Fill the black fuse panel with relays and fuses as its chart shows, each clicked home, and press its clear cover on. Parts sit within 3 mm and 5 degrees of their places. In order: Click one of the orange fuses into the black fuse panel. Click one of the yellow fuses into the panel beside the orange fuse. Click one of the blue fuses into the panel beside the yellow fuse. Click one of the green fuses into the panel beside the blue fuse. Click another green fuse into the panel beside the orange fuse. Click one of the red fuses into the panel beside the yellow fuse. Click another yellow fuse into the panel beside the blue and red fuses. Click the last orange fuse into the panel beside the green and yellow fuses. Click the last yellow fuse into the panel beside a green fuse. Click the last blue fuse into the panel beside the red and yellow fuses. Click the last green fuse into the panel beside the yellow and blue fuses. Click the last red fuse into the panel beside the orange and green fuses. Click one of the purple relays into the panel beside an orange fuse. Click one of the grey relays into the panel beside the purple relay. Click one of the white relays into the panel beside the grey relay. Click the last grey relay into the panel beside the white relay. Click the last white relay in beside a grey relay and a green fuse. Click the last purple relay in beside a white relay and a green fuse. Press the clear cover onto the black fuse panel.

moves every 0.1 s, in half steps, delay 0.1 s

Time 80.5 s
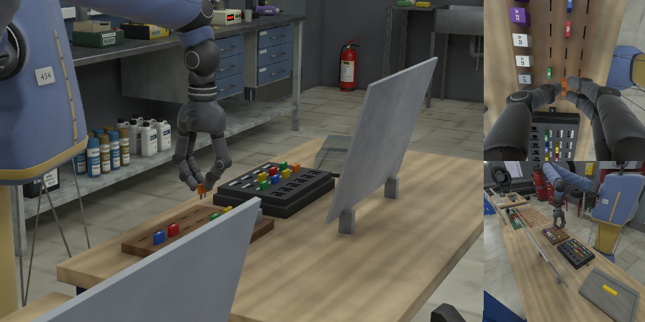C516 R482630667499600499413499550005t500485677i515513678m485513678e403511597

R559496599503500501500e589490562
R559496599503500501500e588496564
R561496600e584498568
R556502591e577504564
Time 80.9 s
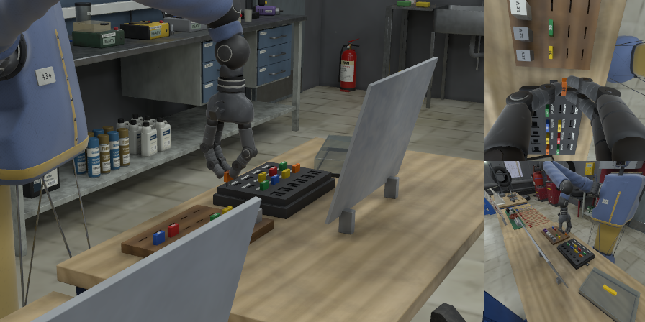C516 R495630689497600500413497550005t500485677i515513678m485513678e424507612

R548504579502500499500e563508553
R533510559e546512540
R520514538
R510514520
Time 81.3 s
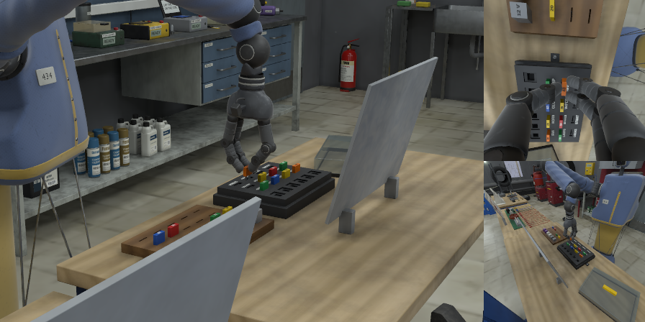C516 R504631703496600500413496550005t500485677i515513678m485513678e439508626

R504510511
R500508506
R499506504
hold
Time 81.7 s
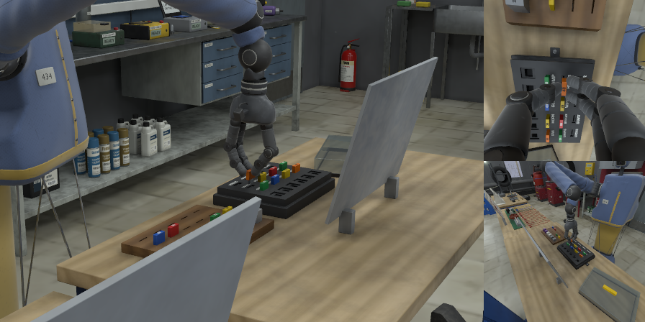C516 R506635706497600501413497550005t500485677i515513678m485513678e442510627

R499500503
hold
hold
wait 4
R499502503
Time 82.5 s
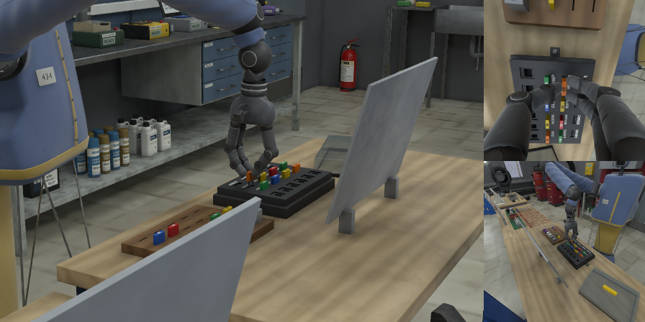C516 R506635706497600501413497550005t500485677i515513678m485513678e442510627

R499508503502498499500
R499508503
R499506503
R499504503
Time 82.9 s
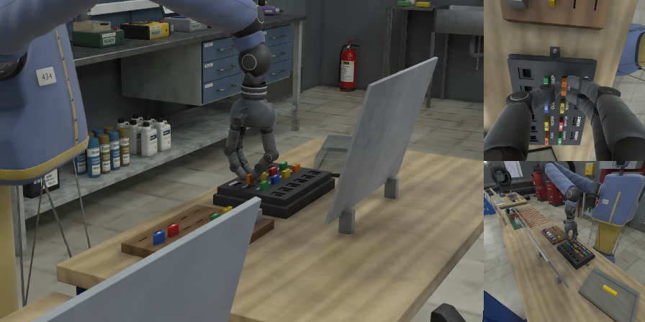C516 R506637706497600502413496549005t500485677i515513678m485513678e442512626

R499504503
hold
R499500503
hold
R499500503
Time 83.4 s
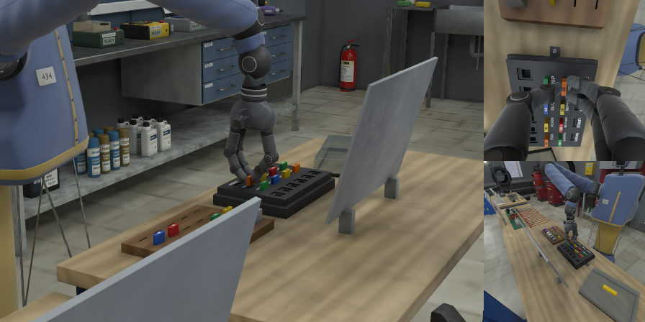C516 R506638706497600502413496549005t500485677i515513678m485513678e443512626

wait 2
R499504503t500513494i500490496m500491496
R499508503t500522489i500482492m500483492
R499512503t500528485i500477489m500478490
R499516503
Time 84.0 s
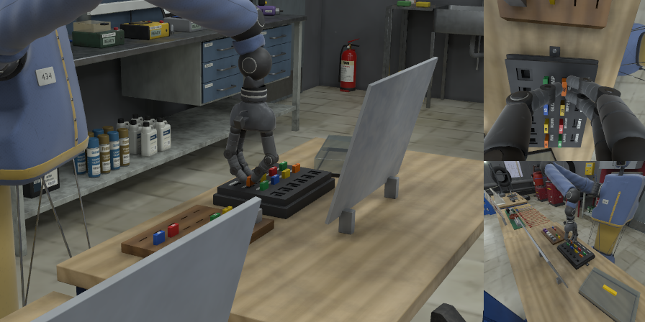C516 R506639706497600502413496549003t500487676i515512678m485512678e443513626

R498514501
R498516501m500478490
hold
hold
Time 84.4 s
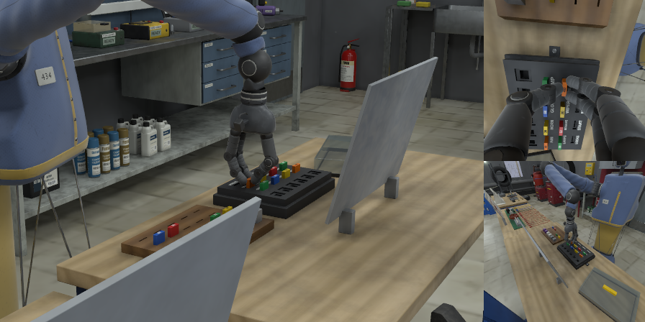C516 R506640706497600502413497549002t500487675i515512678m485512677e443514626

R496500501
R496496501
R499494503
hold
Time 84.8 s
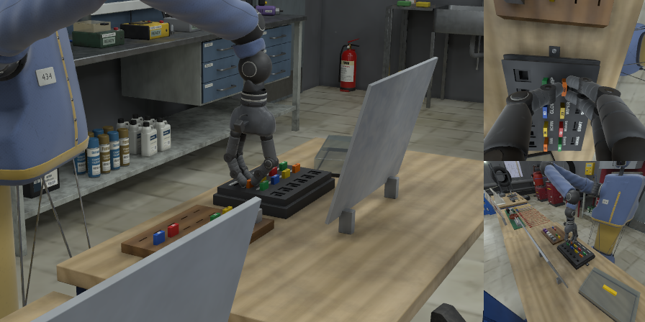C516 R506641706497600502413496549002t500487676i515512678m485512677e443514626

hold
Rt500514494i500488496m500489496
R497496503t500501500i500499500m500499500
Rt500499500i500501500m500501500
Rt500498499i500503499m500503499
Rt500499499i500502499m500502499
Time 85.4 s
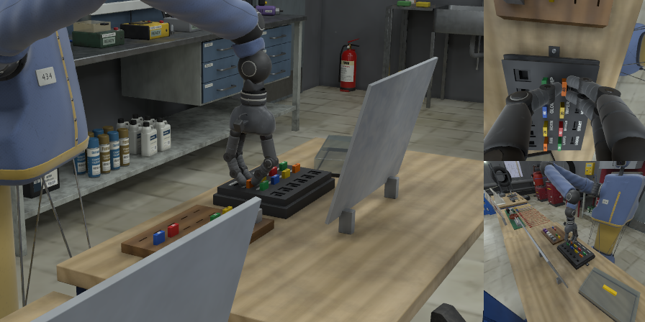C516 R506640706497600502413497549006t500485677i515513678m485513678e443514626

hold
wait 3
R499496503
R496488501e497490503
R496474499e492484502
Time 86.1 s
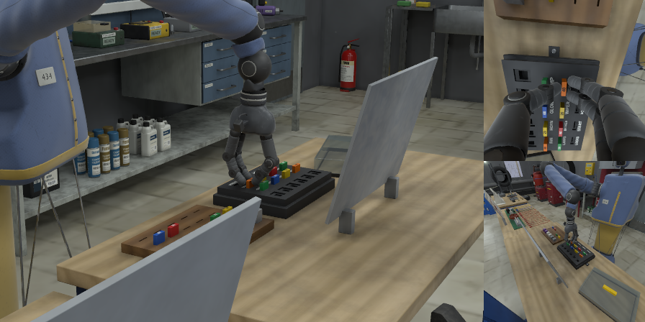C516 R506640706497600502413496549009t500483676i515515677m485515677e443514626

R490466480
R479472446i500501500m500501500
R469482415498500501500t500499501
R463490398497500499500i500502501m500502501e431500436
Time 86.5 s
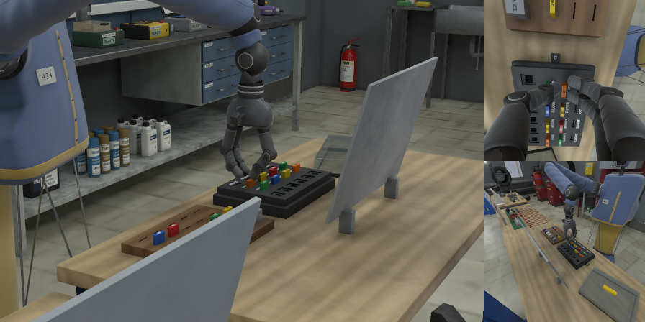C516 R504635700497600502413497549009t500484676i515515677m485515677e437511622

R462498393497502497500t500498501e424504432
R460504393497502497500t500499500e422512434
R468516412
R481534445
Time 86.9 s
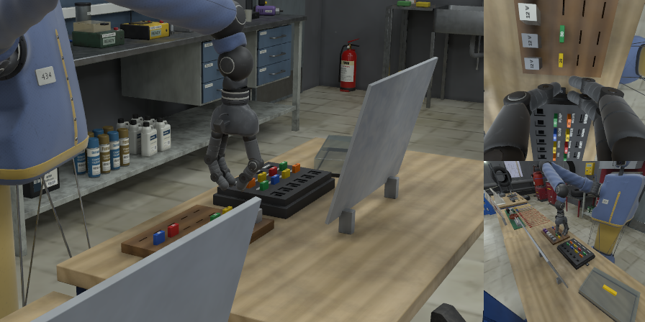C516 R496635677499600501413499550013t500482677i515517678m485517678e421511607

R490542476
R496536493
R498520501497500499500
R499510503
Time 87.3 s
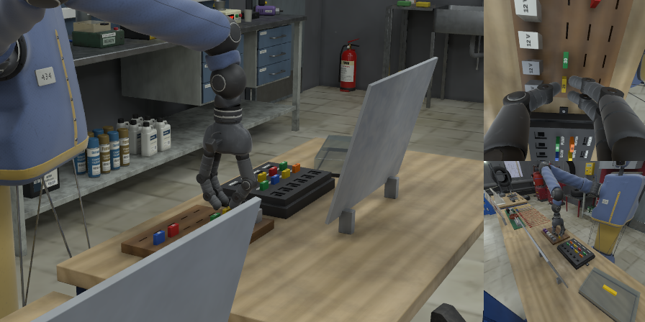C516 R493643669499600500413499550013t500482676i515517678m485517678e417517602

R497506503
R499504503
hold
R499498503
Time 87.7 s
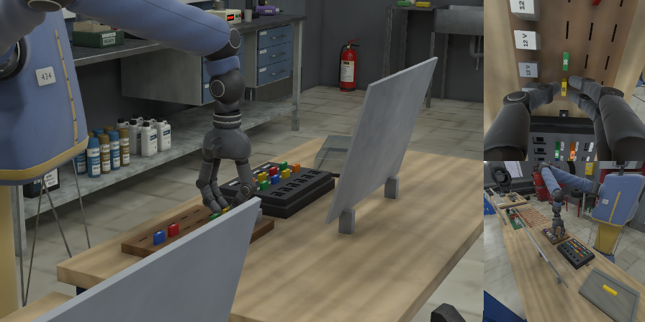C516 R493645668499600500413500550013t500482676i515517678m485517678e418518602

hold
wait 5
Rt500505500i500494500m500495500
hold
Rt500505500i500494500m500494500
